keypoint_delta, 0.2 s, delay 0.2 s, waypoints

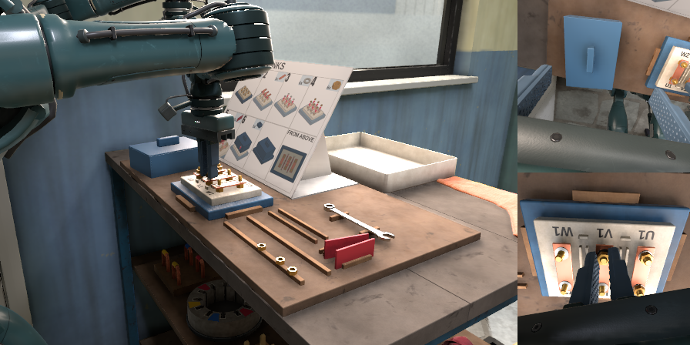R -101 276 860, 0 100 0, -74 1 68, 12. L -190 90 1097, 0 100 0, 53 0 -85, 110. Base. Camera 355, 0 31 95, 100 0 0

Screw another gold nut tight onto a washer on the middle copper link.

R499500499475501496526500508 L501500500 B500500500
